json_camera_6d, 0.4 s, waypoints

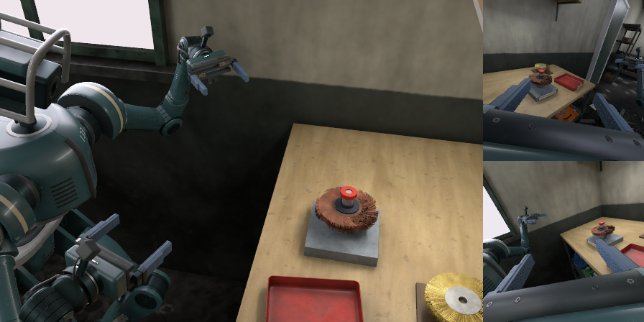R -183 132 944, 52 -46 72, 85 35 -39, 110. L -43 -203 1381, 47 59 -65, -88 34 -33, 110. Base. Camera 1800, -2 -80 -60
{"right": {"position": [-0.183, 0.132, 0.944], "rotation": [0.071, -0.813, -0.578, 0.851, 0.352, -0.390], "gripper": 0.110}, "left": {"position": [-0.043, -0.203, 1.381], "rotation": [-0.022, -0.734, -0.679, -0.880, 0.336, -0.335], "gripper": 0.110}, "base": [0.000, 0.000, 0.000]}

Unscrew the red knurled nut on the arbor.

{"right": {"position": [-0.183, 0.132, 0.944], "rotation": [0.071, -0.813, -0.578, 0.851, 0.352, -0.390], "gripper": 0.110}, "left": {"position": [-0.043, -0.203, 1.381], "rotation": [-0.022, -0.734, -0.679, -0.880, 0.336, -0.335], "gripper": 0.110}, "base": [0.010, 0.001, -0.009]}
